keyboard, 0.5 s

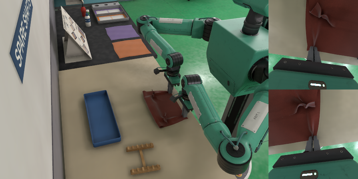R 209 834 976, -1 100 0, -27 0 96, 5. L 260 834 789, 0 100 0, -28 0 96, 2. Base. Camera 847, 0 65 76, 100 0 0

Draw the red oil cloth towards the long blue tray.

R> a4 r15 s2 l1 x3 L> a4 r15 s1 i1 l1
